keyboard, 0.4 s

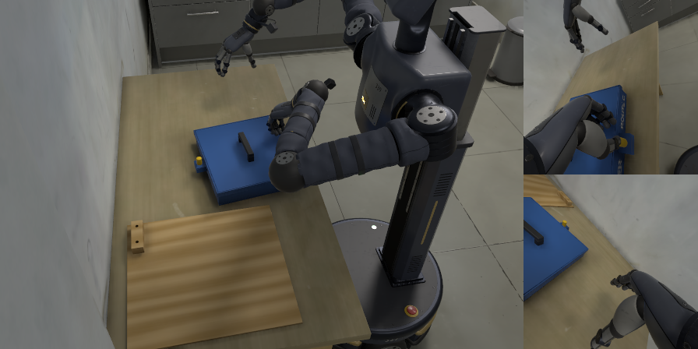R -80 877 1443, 0 100 0, -91 0 -42, 96, tips 15 -12 123, 21 102 125, 4 107 125, -13 107 121, -28 104 102. L 79 956 1207, 1 100 0, 75 -1 -66, 21, tips 15 -29 124, 21 -64 125, 4 -65 125, -12 -66 122, -27 -67 109. Base. Camera 1040, 0 69 73, 100 0 0

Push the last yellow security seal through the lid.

L> d1 f16 thumb 0 0 1
